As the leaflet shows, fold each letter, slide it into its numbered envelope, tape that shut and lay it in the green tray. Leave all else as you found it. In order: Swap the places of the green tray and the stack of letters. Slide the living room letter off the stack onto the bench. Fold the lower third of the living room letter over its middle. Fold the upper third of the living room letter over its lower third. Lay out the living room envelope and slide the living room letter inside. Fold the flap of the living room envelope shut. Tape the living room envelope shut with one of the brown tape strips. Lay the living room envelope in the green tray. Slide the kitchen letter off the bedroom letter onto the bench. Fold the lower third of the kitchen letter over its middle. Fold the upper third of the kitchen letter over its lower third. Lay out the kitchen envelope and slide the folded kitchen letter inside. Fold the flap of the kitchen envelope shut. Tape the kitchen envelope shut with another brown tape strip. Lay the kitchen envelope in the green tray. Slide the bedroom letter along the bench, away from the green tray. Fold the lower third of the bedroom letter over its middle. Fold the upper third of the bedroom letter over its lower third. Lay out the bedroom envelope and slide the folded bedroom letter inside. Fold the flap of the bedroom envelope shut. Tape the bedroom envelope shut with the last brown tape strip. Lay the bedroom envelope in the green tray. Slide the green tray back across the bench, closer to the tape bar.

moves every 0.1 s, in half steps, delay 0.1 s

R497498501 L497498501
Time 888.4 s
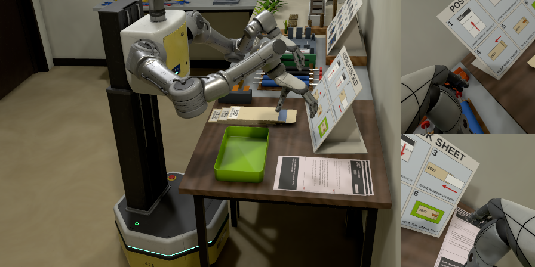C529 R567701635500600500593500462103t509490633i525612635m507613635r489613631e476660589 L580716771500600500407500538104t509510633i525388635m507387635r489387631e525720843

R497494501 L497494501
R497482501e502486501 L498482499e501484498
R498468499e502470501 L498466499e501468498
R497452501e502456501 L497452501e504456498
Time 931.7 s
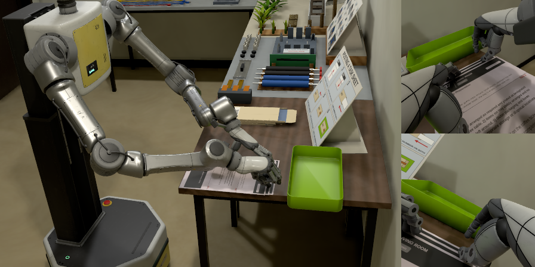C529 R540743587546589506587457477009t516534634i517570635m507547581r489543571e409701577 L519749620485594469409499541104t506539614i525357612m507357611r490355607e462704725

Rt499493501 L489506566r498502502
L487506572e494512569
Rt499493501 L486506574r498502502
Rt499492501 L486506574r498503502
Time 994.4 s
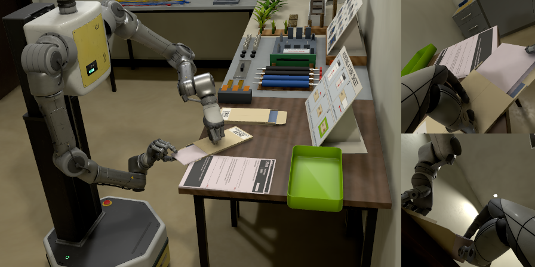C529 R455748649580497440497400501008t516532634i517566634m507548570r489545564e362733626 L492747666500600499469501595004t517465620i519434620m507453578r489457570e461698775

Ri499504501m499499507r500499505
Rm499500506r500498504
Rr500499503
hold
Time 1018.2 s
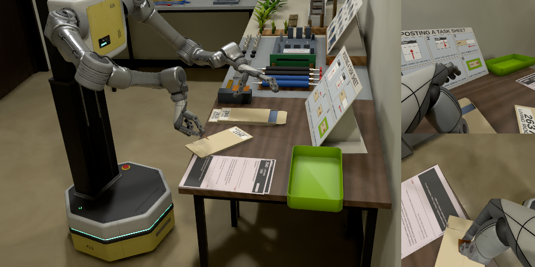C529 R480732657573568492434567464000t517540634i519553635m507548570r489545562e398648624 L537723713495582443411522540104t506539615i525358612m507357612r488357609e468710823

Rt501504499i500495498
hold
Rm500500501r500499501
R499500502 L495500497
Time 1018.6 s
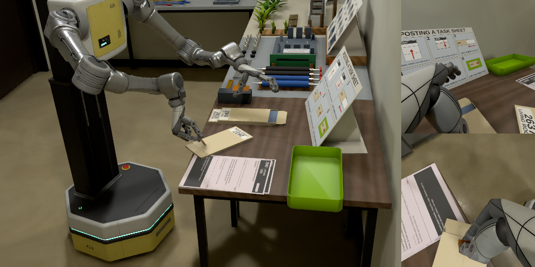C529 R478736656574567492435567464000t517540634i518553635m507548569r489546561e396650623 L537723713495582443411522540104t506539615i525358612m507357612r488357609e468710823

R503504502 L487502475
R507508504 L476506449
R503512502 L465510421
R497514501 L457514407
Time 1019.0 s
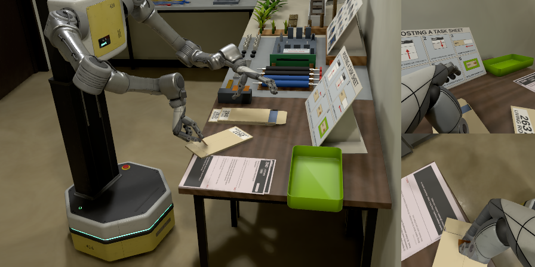C529 R479737656574567492435567465000t517540634i518553635m507548570r489545562e397651624 L536723710495582443411522540104t506539615i525358612m507357612r488357609e467711819

R494512498 L454514397
R492510497498498499500 L452514396
R492510495 L451514398e490492418
R492512495 L453512399e513474435
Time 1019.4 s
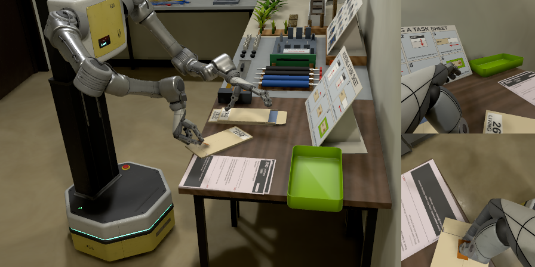C529 R478740656574567492435567464000t517540634i518553635m507548570r489545562e397652624 L526727687494582443411521540104t506539615i525358612m507357612r488357609e462714801

R490512496 L455514400e525464438
R489510498 L455514400e515468429
R494504498 L455512400
R497500501 L455514403500502500500
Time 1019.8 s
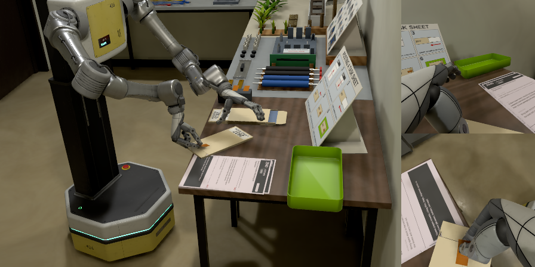C529 R477743655574567492435567464000t517540634i518553635m507548570r489545562e395654624 L516731666495582443411522540104t506539615i525358612m507357612r488357609e465709787

L456520420
L460528444
L467534467e471498463
L473536483e484498480
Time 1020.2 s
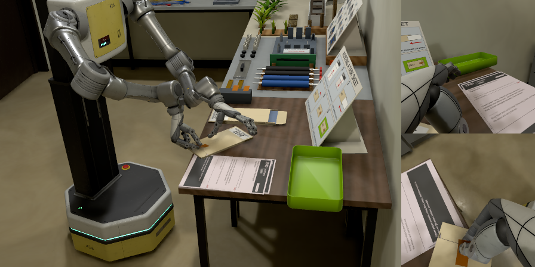C529 R476743654574567492435567464000t517540634i518553635m507548570r489545562e395654624 L507735648494582444411521541104t506539615i525358612m507357612r488357609e458706771

L482534491e498496492
L489528495e506492494
L496516500e505494496
Le499498497
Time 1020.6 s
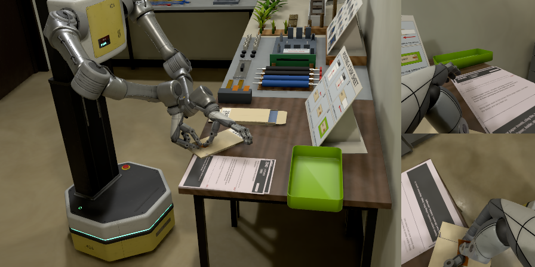C529 R476743655574567492435567464000t517540634i518553635m507548570r489545562e395654624 L503742645494582443411522541104t506539614i525358612m507357612r488357609e457705768

L498510503
L498508503
hold
hold
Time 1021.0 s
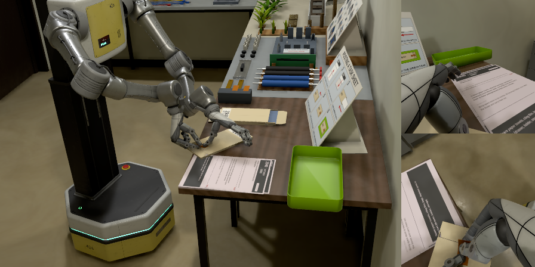C529 R476743655574567493435567464000t517540634i518552635m507548570r489545562e395654624 L503742645492583445411519542104t506539614i525358612m507357612r488357609e458704768

Rt500502499i500498499
Rt500501500i500499500
Rt500499500i500501500
Ri500501500
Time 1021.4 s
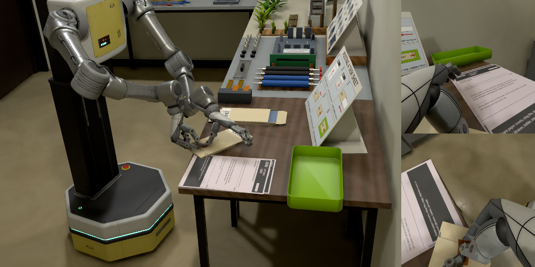C529 R476743655574567492435567464000t517539634i518553635m507548570r489545562e395654624 L503743645492583445411519542104t506539614i525358612m507357612r488357609e459704768

Rt500499500i500501500
Rt500499500i499505501
Rt499496499i498510500
Rt499494499i498519499m500499505r500499504
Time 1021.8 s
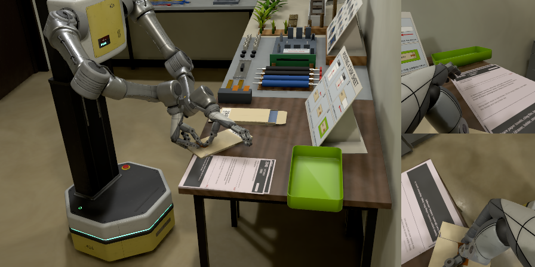C529 R476743655574567492435567464000t516537635i519551634m507548570r489545562e395654624 L503743645492583445411519542104t506539614i525358612m507357612r488357609e459704768

Rt499495500i497521499m500500506r500499506
Rt500499500i498520499m500501504r500499506
Rt500502500i497519501m500499504r500499505
Ri497518502m500499504
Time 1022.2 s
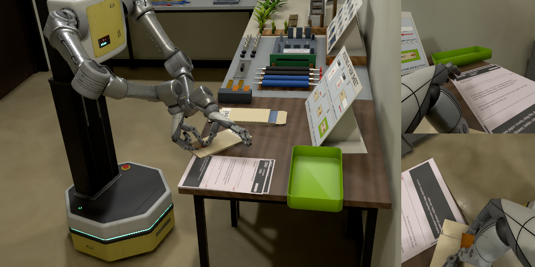C529 R477742655574567493436567463008t515532634i517564632m507548576r489544568e396654624 L502742645492583444411519541104t506540614i525358612m507357612r488357609e458705768

Ri497516504m500499504
Rt500501500r500500501
Ri497516505
hold
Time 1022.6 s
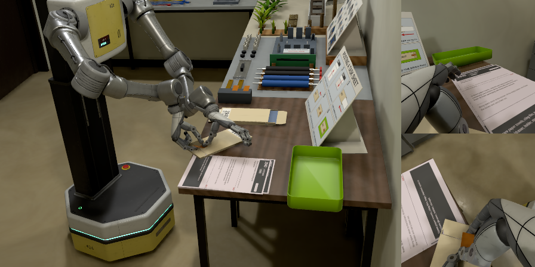C529 R477742655574567492436567463006t516534634i517566632m507547580r489543571e396654624 L502742645492583444411519541104t506540614i525358612m507357612r488357609e458705768

R490506496i497517504
R482502491i497517504
R474500486
R469498482
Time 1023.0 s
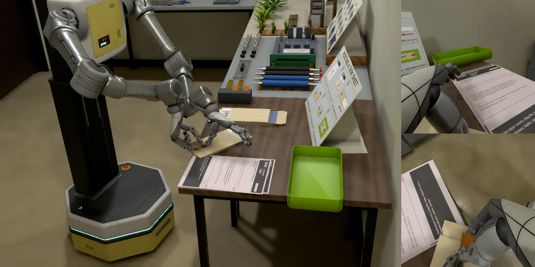C529 R476741655574567493436567463006t516534634i517566634m507547580r489544571e395653623 L502742645492583444411519541104t506540614i525358612m507357612r488357609e458705768

R467496481 L504506505497500493500
R469494482
R472490477498502503500
R482486469500506504500i498510501
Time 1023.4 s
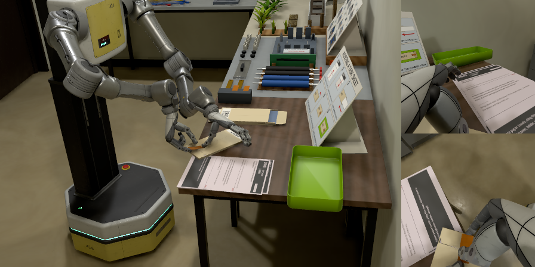C529 R472740652574567493436568464008t516534634i516570637m507547580r489544571e389651620 L502743645493583444410519540104t506540614i525358612m507357612r488357609e457705768

R493474455497514508500i500496499
R499464438495522511500i501491499 Lt500499501
R507460433498530511500i502488498 L502498504
R511462441505538510500i502489498 L500484500
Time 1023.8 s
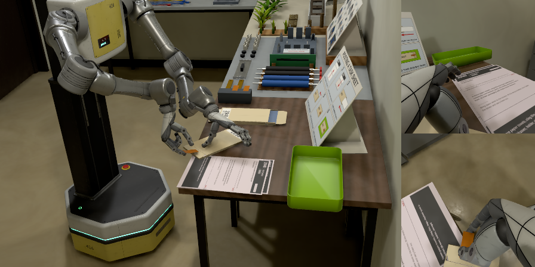C529 R468736641570570485429564469011t516534634i515577637m507547580r489544571e387646619 L502743645492583444411519541104t506540614i525358612m507357612r488357609e458705768

R512470458514544509500i501491498 L492478495
R512474477518546505500 L479486489e495496490
R512480489522548502500i500499500 L476504489t500500499e500492488
R513482494525550502500i500501500 L485518493e501492491
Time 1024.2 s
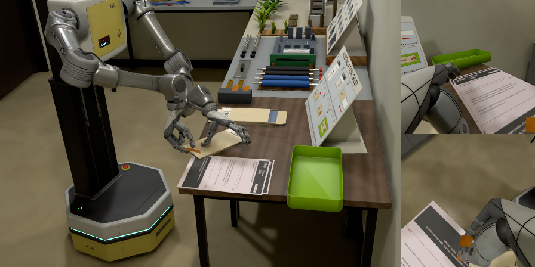C529 R470730631559576472421561496005t516534634i517565635m507547580r489544571e389641619 L501740643494582444411521540104t506539615i525358612m507357612r488357609e457705767

R513484494528550501500i500502500 L494512498e502494494
R513484494528550501500 L493488500
R514484492526550500500 L487482494t500501499e503494495
R513484491526548500500 L479488489e505490489
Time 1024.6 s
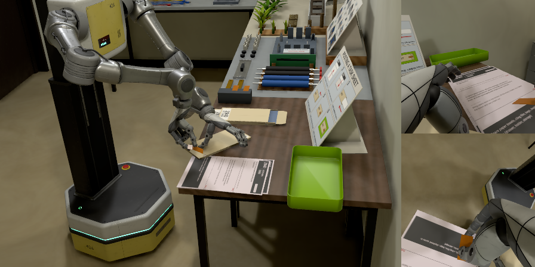C529 R473727629548582468426557536006t516534634i517566635m507547580r489544571e391640620 L498741642494582444411521541104t506538615i525358612m507357612r488357609e458704767

R511482493526548500500 L480504490e501490487
R511482493526550500500 L488518497e499492490
R513482494526550500500 L494520501e502494494
R513484491526548500500
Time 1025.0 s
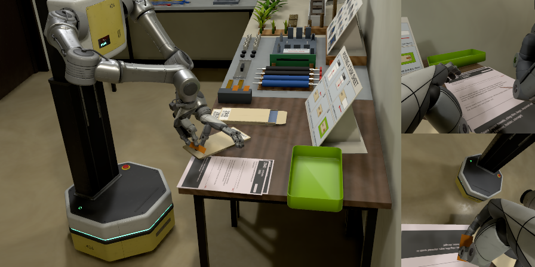C529 R475724627536588469446547570006t516534634i517566635m507547580r489544571e392640620 L495742639494582443411522540104t506539615i525358612m507357612r488357609e459702765

R513486491529548499500
R512486489529550499500 L501508503
R512486489526550500500
R512484489526550500500
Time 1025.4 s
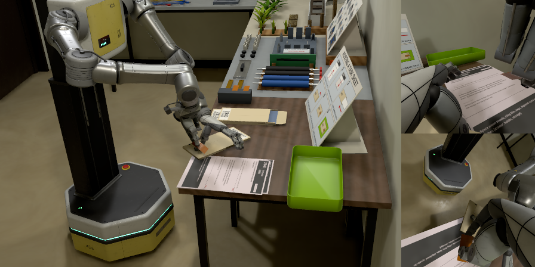C529 R477722626527593475471532590006t516534634i517566635m507547580r489544571e391642620 L495742639493583444411520541104t506539615i525358612m507357612r488357609e460701765

R511484490526548500500e491506499
R511484490527550498500e490504496
R511484490527550498500
R510486492526548500500
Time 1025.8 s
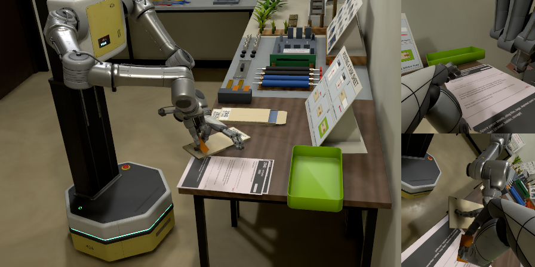C529 R480718623519597486511512599006t516534634i517566635m507547580r489544571e389643619 L495743639492583444411519541104t506539615i525358612m507357612r488357609e460701765

R511484490526548500500
R511486490527550498500
R509484489527550498500e481504493
R508486491526548500500
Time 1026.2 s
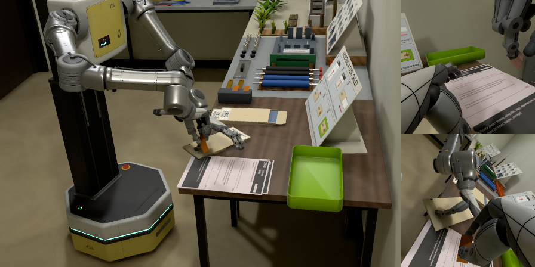C529 R482716622516599498541496591006t516534634i517566635m507547580r489544571e384644617 L495743639492583444411519541104t506539615i525358612m507357612r488357609e460701765

R510484492524548499500
R507488493524546499500
R504490493518534497500 Lt500501499
R501494498508516498500
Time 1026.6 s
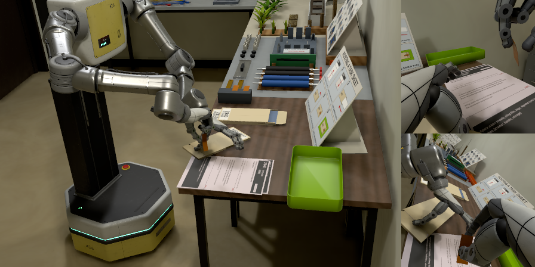C529 R484713620517598511570480569006t516534634i517566635m507547580r489544571e378644615 L495743639492583444411519541104t506539615i525358612m507357612r488357609e460701765

hold
R501498503
R501498503500500500500
hold
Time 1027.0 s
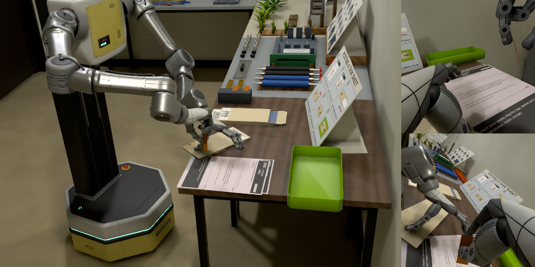C529 R485712619519597514577476559006t516534634i517566635m507547580r489544571e376644615 L495743639492583444411519541104t506539614i525358612m507357612r488357609e460701765

hold
hold
L500480504t500499501i500504504m500504504r500504504
L498454506497498493500t501494504i500507507m500507507r500507507
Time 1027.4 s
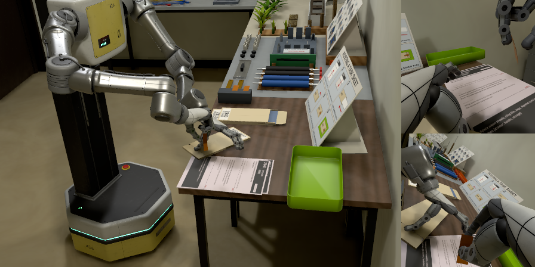C529 R485712619519597515577476559006t516534634i517566635m507547580r489544571e377644615 L495743639492583444411519541104t506539614i525358612m507357612r488357609e460701765

L486436515495500485500t501492507i500510509m500510509r500510509
L468438525498502477500t501489510i500511509m500511509r500511509e509508527
L455456533498502470500t501488508i500511509m500511509r500511509e500518533
R498498503 L448476538498502466500t501489505i500511508m500511508r500511508e490528534
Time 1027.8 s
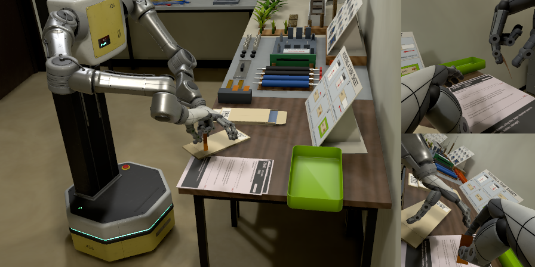C529 R485712619519597515577476559006t516534634i517566635m507547580r489544571e376644615 L491731642502582443414530541104t507529624i525370623m507369623r489369620e462702769

L445490541499502464500t501491504i500511508m500511508r500511508e484532537
L444492543499502461500i500511507m500511507r500511507e485530535
L444492543499502461500t500497501i500511506m500511505r500511505e486526534
L444494543500504462500t500497501i500511504m500511503r500511503e487522532
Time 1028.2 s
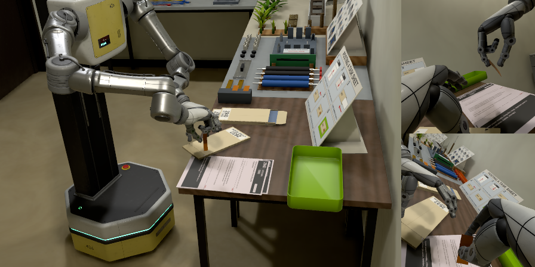C529 R485713619519597515577476559006t516534634i517566635m507547580r489544571e376644615 L481728651523578442426553541104t508518629i525383633m507383633r489383630e459709777

L445494541499504464500t501494503i500511502m500511501r500511501e489518529
L445494541499502464500i500510501m500511501r500510500e490516527
L445494541499502464500t501494503i500509500m500511500r500510500e492514523
L447498542498502463500t501493502i500509500m500510500r500510500e494512525
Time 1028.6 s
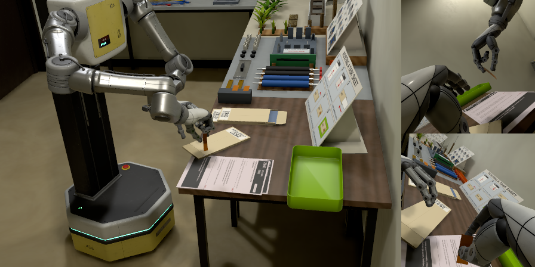C529 R485713619519597515577476559006t516534634i517566635m507547580r489544571e377644615 L470726659542569441443571542099t508513632i525397636m507397636r489397631e457713784

L453508541495502463500t501491502i500510500m500510500r500511500e493512522
L456518539489500465500t502489501i500510500m500511500r500511500e491512518
L463534536483500468500t502489500i500510500m500511500r500511500
L468544532479500470500t502490500i500510500m500511500r500511500
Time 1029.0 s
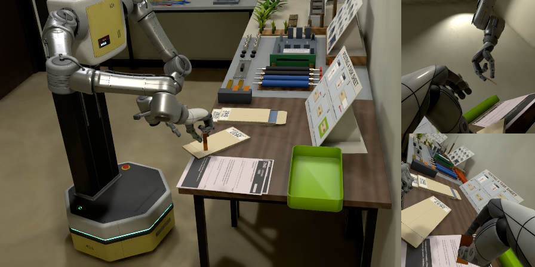C529 R485713619519597515577476559006t516534634i517566635m507547580r489544571e377644615 L461728667558552437463585537074t510501634i525410636m507411636r489411631e455716789

L473552528477500473500t502490500i500511500m500511500r500511500
L478556524474500474500t502490500i500511500m500511500r500511500
L489558514473500476500t502490500i500506500m500505500r500505500
L501558503475500477500t502489500i500506500m500504500r500504500
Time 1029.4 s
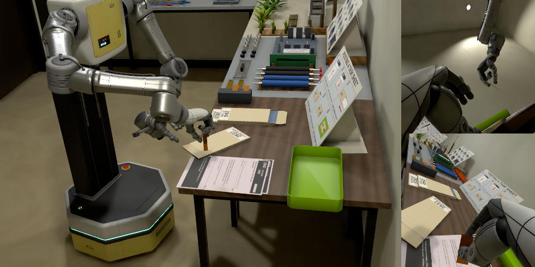C529 R485713619519597515577476559006t516534634i517566635m507547580r489544571e377644615 L456738672566528430481596520048t512488634i525423636m506425636r489425631e450718789

L513554487478500479500t502489500
L520542480485500483500t502489500r500501500
L514522485492500490500t500498500i500502500m500501500
Lt500495499i500504499m500502499
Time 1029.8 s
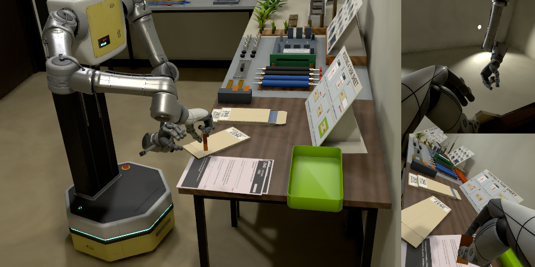C529 R485713619519597515577476559006t516534634i517566635m507547580r489544571e377644615 L459747669568507427495600505032t514475634i525428636m506427636r489427631e441718775

Lt500498500i500500499m500500499
Lt500499500
Lt500495500i500501500m500501500
Lt500490498i499505499m500503500
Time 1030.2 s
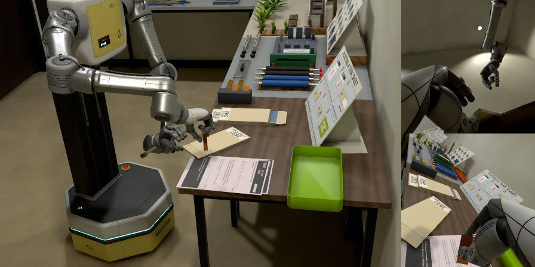C529 R485712619519597515577476559006t516534634i517566635m507547580r489544571e377644615 L459747669568507427496600505029t515473634i525429635m506428635r489427631e439718773

Lt501488497i499507498m500504499
Lt500501500i500497500m500499500
Rt500501500 L498496506502500501500t499508502i501493502m500496501r500499500
Rt501504501i500497501 L488478516507500507500t498512502i501489502m500492501r500495500
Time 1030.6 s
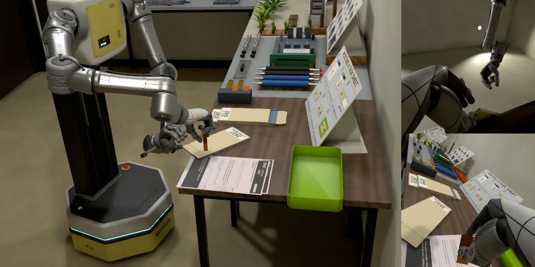C529 R485713619519597515577476559006t516534634i517566635m507547580r489544571e377644615 L459747669568507427495600505016t516464632i524433634m506431634r489427631e439718773

L478458527514500516500t498511501i500490501m500490501r500492500
Rt501504500i500496500 L481436526521500523500t498511500i500489500m500489500r500490500
Rt501506500i501494500 L490420515524500525500t498511500i500489500m500489500r500490500e551496565
Rt501506500i501494500 L501412503525500523500t498511500i500489500m500489500r500489500e543490544
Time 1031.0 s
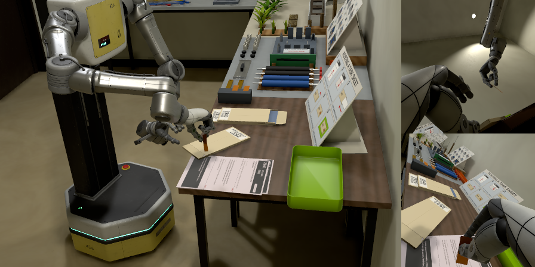C529 R485712619519597515577476559000t517539635i517563636m507547580r489544571e377644615 L456739673566525430482597518047t513480634i525418636m506417635r489417631e447719786

Ri501494500 L509410494525502523500t498511500i500489500m500489500r500489500
Rt500501499 L519412493524502525500t498511500i500489500m500489500r500489500
R500498504498498499500t501506497i501493497m500500499r500500499 L529416499522500528500t498511500i500489500m500489500r500489500
R497500512489484498500t501511495i502489495m500500496r500500497 L553438517516500531500t498511500i500490500m500489500r500489500e528488523
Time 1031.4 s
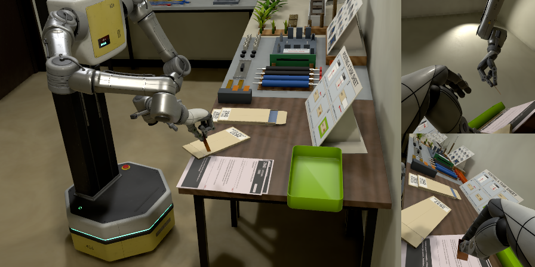C529 R485713619519597515577476559000t517543635i518557636m507547580r489544571e377644615 L459722671559550437465586536075t511494634i525403636m507403635r489403631e454718793

R494502520481468497500t501515495i502488495 L576464537510500533500t498511500i500490500m500490500r500489500e542482538
R496504526476460497500t501513495i502488495m500500497r500500497 L592486549506498532500t498510499m500490500r500491500e546480555
R497504527474456496500t501512496m500500497r500500497 L596500554501498532500t499510497i500490497m500489498r500490498e541480562
R494504525473454497500t501512496m500500497r500500497 L595506556500498531500t499510495i500489495m500489496r500489496e539478565
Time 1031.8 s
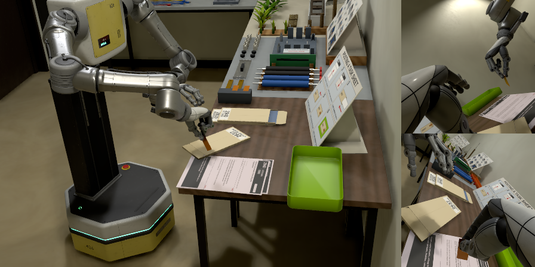C529 R484714622519598506561483578000t518545633i518557635m507547576r489544568e379644616 L474717679544568441446572543102t509509634i525391636m507390636r489390632e461715801

R491504525473454497500t501512496m500500497r500501497 L595506556500498531500t499512494i500487493m500489494r500490495e540474563
R493504526474456496500t501512496m500500497r500501497 L596506554501496529500t499512494i500488493m500489493r500491494e540468561
R493506526474456496500t501512496m500500497r500501497 L596506554501496529500t498512495i500489492m500489492r500492494e542462557
R494506525473456497500t501511496m500500497r500501497 L595506556500498531500t499511494i500489492m500489492r500492494e542458557
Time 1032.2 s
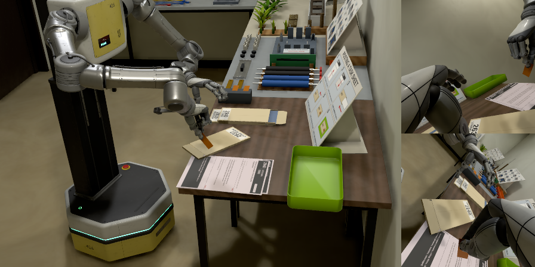C529 R483715626523597494532498595000t518545634i518557635m507548572r489545564e383644617 L494719690529576442431558542104t507522627i525376628m507376628r489377625e470709815

R493506526473456497500t501511496m500500497 L595506556500498531500t499511491i500489491m500489491r500491493e541454555
R493504526472454496500t501511496m500501497r500501498 L595506556501498529500t499510490i500489490m500489490r500490492e542448550
R491506525472454496500t501511496r500501499 L597506557501496529500t499508493i500490491m500490491r500488490e542442546
R492506523474456496500t501511496 L595508556500496531500t500505496m500494494r500490491
